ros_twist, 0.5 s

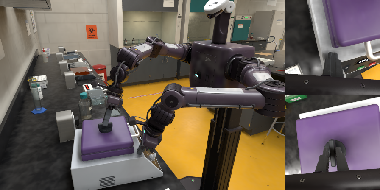R 681 73 1146, 37 13 -92, -17 -96 -20, 14. L 581 210 1066, 25 -34 -90, -43 -88 21, 0. Camera 819 782 1561, -37 -85 -38, -92 40 1

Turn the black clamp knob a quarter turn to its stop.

right_twist: {linear: {x: 0.000, y: 0.000, z: 0.000}, angular: {x: 0.00, y: 0.01, z: 0.01}}
right_gripper: {position: 0.030}
left_twist: {linear: {x: 0.000, y: 0.001, z: 0.000}, angular: {x: 0.00, y: 0.00, z: 0.00}}
left_gripper: {position: 0.001}
